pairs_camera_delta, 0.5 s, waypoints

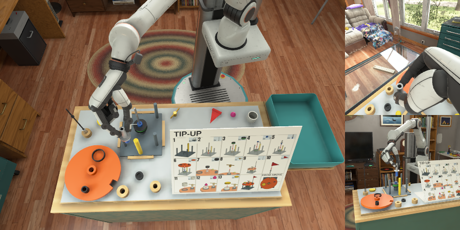R -165 49 702, 32 85 43, -86 45 -25, 2, tips 21 50 175, 23 82 177, 9 63 90, -15 60 80, -31 59 72. Camera 892, -1 -49 -87

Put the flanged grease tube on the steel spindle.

position x=+21 y=-125 z=-3 rotation rx=+0.9 ry=+0.3 rz=-0.7 grip=-2 thumb thumb_x=+2 thumb_y=+13 thumb_z=-4 index index_x=+2 index_y=-12 index_z=-5 middle middle_x=+0 middle_y=+0 middle_z=+0 ring ring_x=+0 ring_y=+0 ring_z=+0 little little_x=+1 little_y=+0 little_z=+0
